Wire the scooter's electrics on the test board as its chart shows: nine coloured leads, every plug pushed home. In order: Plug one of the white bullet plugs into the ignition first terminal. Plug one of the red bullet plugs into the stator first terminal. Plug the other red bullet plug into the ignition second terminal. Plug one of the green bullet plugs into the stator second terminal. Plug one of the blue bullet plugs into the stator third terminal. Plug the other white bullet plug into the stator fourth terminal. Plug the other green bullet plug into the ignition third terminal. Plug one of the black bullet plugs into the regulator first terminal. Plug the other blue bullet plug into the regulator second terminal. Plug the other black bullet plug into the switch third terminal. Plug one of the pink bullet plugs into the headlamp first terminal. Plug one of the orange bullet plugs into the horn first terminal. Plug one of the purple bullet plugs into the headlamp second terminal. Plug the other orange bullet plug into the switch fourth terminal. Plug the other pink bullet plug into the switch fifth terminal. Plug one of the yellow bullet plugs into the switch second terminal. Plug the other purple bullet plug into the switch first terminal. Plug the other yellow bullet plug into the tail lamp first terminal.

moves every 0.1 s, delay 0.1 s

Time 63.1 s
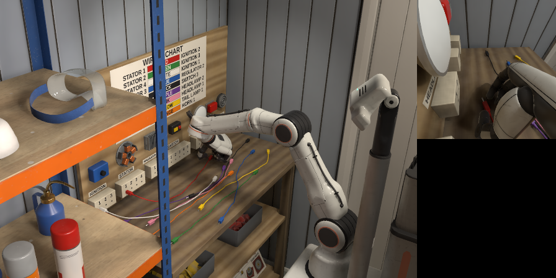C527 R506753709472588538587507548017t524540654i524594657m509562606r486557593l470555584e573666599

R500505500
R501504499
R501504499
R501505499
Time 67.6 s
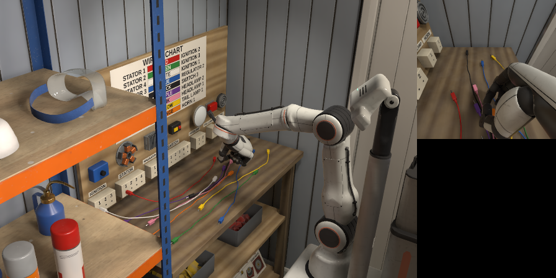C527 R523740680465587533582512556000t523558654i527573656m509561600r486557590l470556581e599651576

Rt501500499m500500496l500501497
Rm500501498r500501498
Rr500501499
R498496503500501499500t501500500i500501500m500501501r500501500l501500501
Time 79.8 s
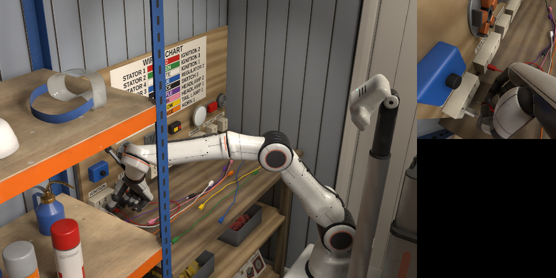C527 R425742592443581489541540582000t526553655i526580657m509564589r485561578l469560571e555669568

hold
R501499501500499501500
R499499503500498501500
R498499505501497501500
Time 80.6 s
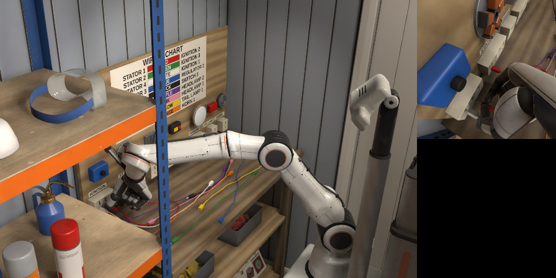C527 R423742594442580487537540584000t527553655i526580657m509564589r485561578l469560571e555669568

R498498503t500510495r500500501l501500501
R498498502
R498499502
R498499502
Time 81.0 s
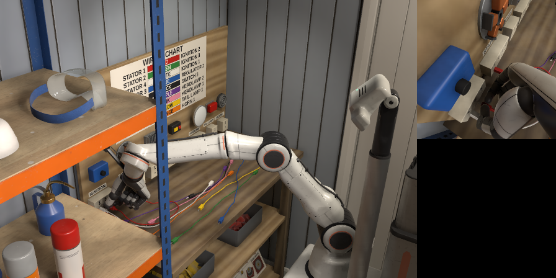C527 R421742595442580486536540584000t526553655i526580657m509564589r486561579l469560572e554670569

R499499502t500511494i502490494
hold
Rt500513493i502488493
Rt501515492i503486492
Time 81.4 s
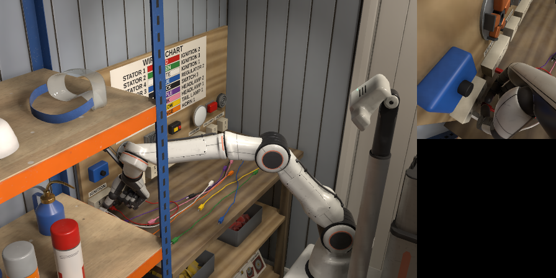C527 R421742596442580487536540584000t526553655i526580656m509564589r486561580l469560572e553671569

Rt501517491i503484491
R499499501t502520489i504481489
R498498502t502521488i503480488
R497499503
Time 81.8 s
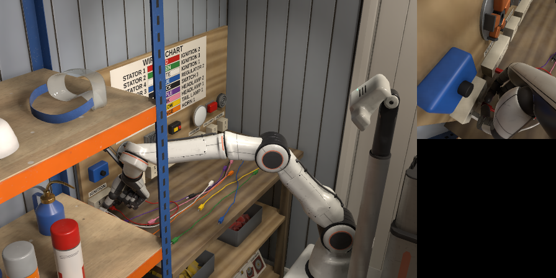C527 R420742596442580487536540584000t525553656i526580656m509564589r486561580l469560572e553671569

R495499504t503522487
R495500504
R494500505
R493501505
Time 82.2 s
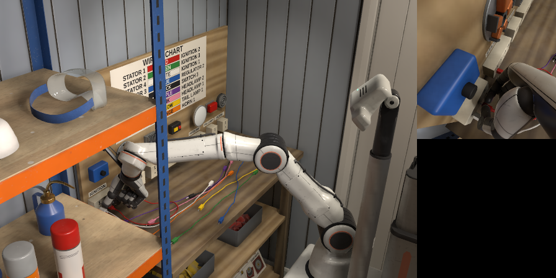C527 R419742597442580486536540584000t524553656i526580656m509564589r486561580l469560572e552672570

R493501505
R494501504
hold
R495501503
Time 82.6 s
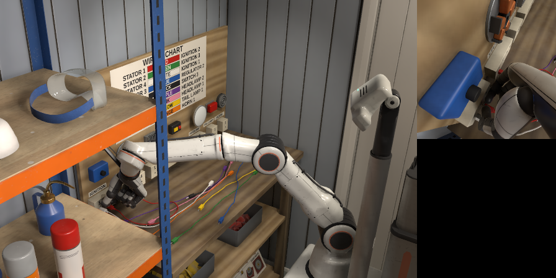C527 R418742597442580487536541584000t523552656i526579656m509564589r486561580l469560572e551673570

hold
hold
Ri503483492
hold
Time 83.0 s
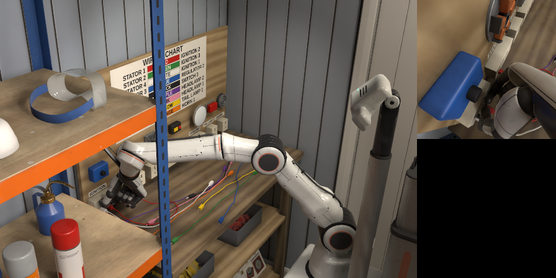C527 R418742597442580487537541584000t523551656i527577653m509564589r486561580l469560572e551673570

hold
R497499502
R497499502
hold
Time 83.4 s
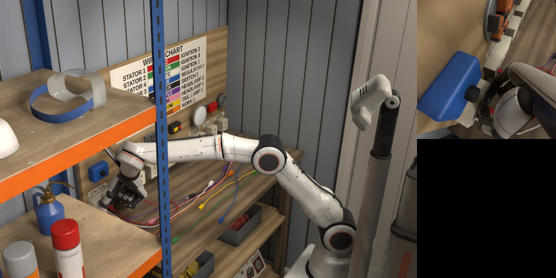C527 R419742597441580487538541583000t525551657i528576653m509564589r486561580l469560572e551673570

hold
R501499501500500500500
hold
hold
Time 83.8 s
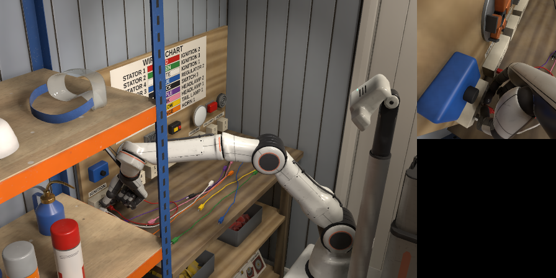C527 R419742597441580488540542582000t526551657i529575653m509564589r486561580l469560572e551673570

hold
R501499500500500500500
hold
hold
hold
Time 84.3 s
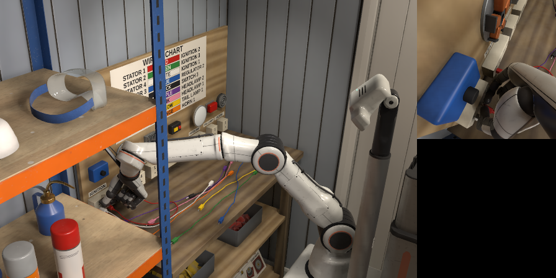C527 R419742597441580488540542581000t526551657i529575653m509564589r486561580l469560572e551673570

R501499500500500500500
hold
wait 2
Rt501519489i500488494l499500500
Rt501508496i500495498r501500500
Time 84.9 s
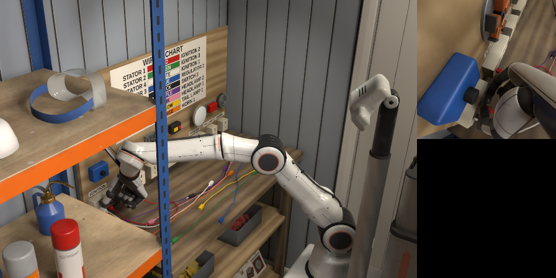C527 R419742597441580488541542581000t526551657i529575653m509564589r486561580l469560572e551673570

R502499500t500499500i501500500
Rt501499500i501501500
Rt500498500i500503501
Rt500497500i500504501r499500500l501500500
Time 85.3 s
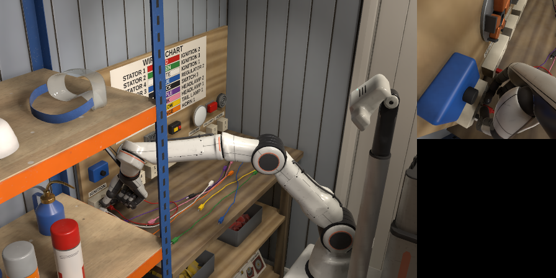C527 R419742597441580488540542581000t526550657i529575653m509564589r487561580l468560572e551673570

Rt500494500i500506501m500499502r499499501l501499501
Rt500495499i499510502m500499508r499499502l502496504
Rt499497498i498511503m500497510r500497509l501498504
Rt499500498i496510503m500498511r500498506l501498508
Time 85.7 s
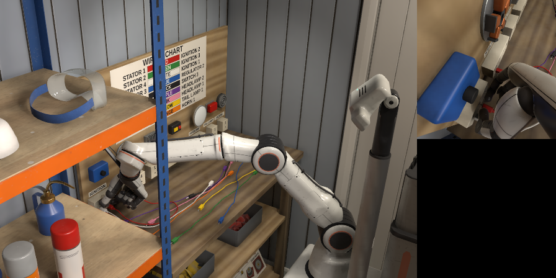C527 R419742597441580488540542581008t526544657i528584655m509563594r486560581l469557574e551673570

Ri497507501m499500508l501499506
Rt499501499i498500500m499500506r500500503l501499503
Ri500497499l500500502
Ri500496500m500500502r500500503l500500503
